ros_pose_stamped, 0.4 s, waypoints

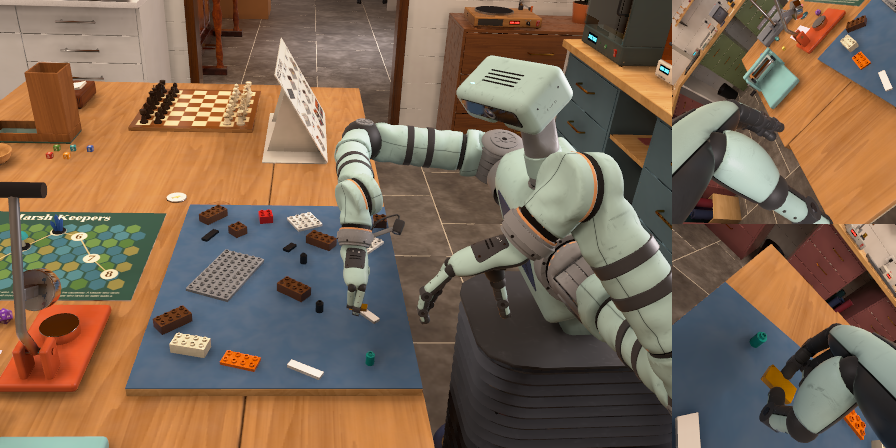R 471 122 76, -1 2 -100, 16 99 1, 5, tips 15 27 90, 15 51 91, 5 38 53. L 369 422 303, 0 0 -100, -100 0 0, 81, tips 13 10 103, 18 -89 104, 3 -90 105. Base. Camera 567 1036 775, -5 -87 -50, -100 4 3
right_pose: {position: {x: 0.4707, y: 0.1225, z: 0.0759}, orientation: {x: -0.081, y: -0.997, z: -0.007, w: 0.003}}
right_gripper: {position: 0.0048}
right_thumb: {thumb_x: 0.0151, thumb_y: 0.0272, thumb_z: 0.0903}
right_index: {index_x: 0.0150, index_y: 0.0513, index_z: 0.0910}
right_middle: {middle_x: 0.0054, middle_y: 0.0378, middle_z: 0.0531}
left_pose: {position: {x: 0.3691, y: 0.4216, z: 0.3028}, orientation: {x: 0.707, y: -0.708, z: 0.000, w: 0.001}}
left_gripper: {position: 0.0806}
left_thumb: {thumb_x: 0.0127, thumb_y: 0.0104, thumb_z: 0.1033}
left_index: {index_x: 0.0178, index_y: -0.0891, index_z: 0.1043}
left_middle: {middle_x: 0.0034, middle_y: -0.0895, middle_z: 0.1052}
base: {forward: 0.0000, left: 0.0000, turn_left: 0.000}

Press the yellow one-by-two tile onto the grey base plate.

right_pose: {position: {x: 0.5315, y: 0.0763, z: 0.0823}, orientation: {x: -0.296, y: -0.955, z: -0.009, w: 0.007}}
right_gripper: {position: 0.0000}
right_thumb: {thumb_x: 0.0157, thumb_y: 0.0341, thumb_z: 0.0874}
right_index: {index_x: 0.0160, index_y: 0.0444, index_z: 0.0878}
right_middle: {middle_x: 0.0054, middle_y: 0.0378, middle_z: 0.0530}
left_pose: {position: {x: 0.3690, y: 0.4219, z: 0.3028}, orientation: {x: 0.707, y: -0.707, z: -0.001, w: 0.001}}
base: {forward: 0.0001, left: 0.0002, turn_left: 0.000}
